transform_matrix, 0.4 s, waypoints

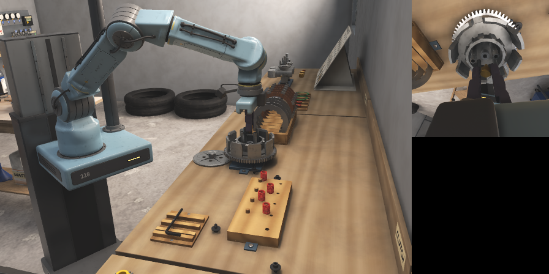R 591 300 109, 0 0 -100, 52 -85 0, 17. Base. Camera 1305 -438 460, -73 59 -35, 64 77 -5
matrix: 0.854 0.520 0.003 0.591 0.520 -0.854 0.004 0.300 0.004 -0.002 -1.000 0.109; gripper: 0.017
base: 0.000 0.000 0.000

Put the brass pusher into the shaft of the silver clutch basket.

matrix: 0.850 0.527 -0.006 0.592 0.527 -0.850 0.004 0.299 -0.003 -0.007 -1.000 0.100; gripper: 0.007
